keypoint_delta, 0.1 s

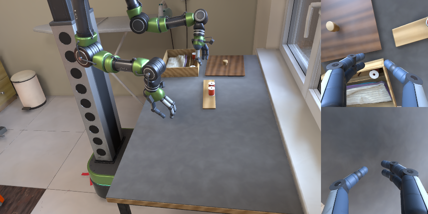R -42 667 941, 40 92 -7, 82 -39 -42, 30, tips 0 -24 145, 12 23 147, -12 23 147. L 176 630 1399, 16 99 7, -52 14 -84, 43, tips 0 30 145, 12 -30 147, -12 -29 147. Base. Camera 729, -6 55 83, 99 11 0

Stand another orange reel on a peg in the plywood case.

R500500500t500500500i500500500m500501500 L512500423487496485497507468t500499500i500499500m500500500 B500500500
